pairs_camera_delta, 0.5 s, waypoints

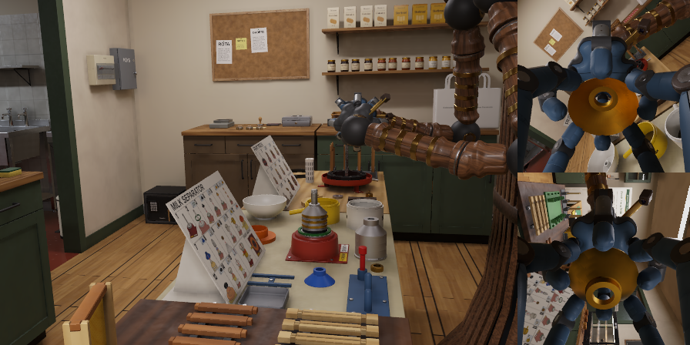R 309 -164 1571, -19 19 -96, -71 -70 0, 79, tips 0 -49 179, 49 0 179, 0 49 179, -48 0 179. L 309 -161 1561, 20 -19 96, 98 1 -20, 73, tips 0 46 178, 46 0 178, 0 -47 178, -47 0 178. Base. Camera 1337, -3 -98 -19

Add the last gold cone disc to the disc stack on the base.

R: position x=+0 y=+0 z=+1 rotation rx=+0.0 ry=+0.5 rz=+0.2 grip=-20 thumb thumb_x=+0 thumb_y=+8 thumb_z=-3 index index_x=-11 index_y=-1 index_z=-3 middle middle_x=+0 middle_y=-10 middle_z=-2 ring ring_x=+10 ring_y=+0 ring_z=-2 | L: position x=+0 y=+0 z=+0 grip=-14 thumb thumb_x=+0 thumb_y=-3 thumb_z=-1 index index_x=-3 index_y=+0 index_z=-1 middle middle_x=+0 middle_y=+4 middle_z=-1 ring ring_x=+4 ring_y=+0 ring_z=-1 | base forward=+0 left=+0 turn_left=+0.0
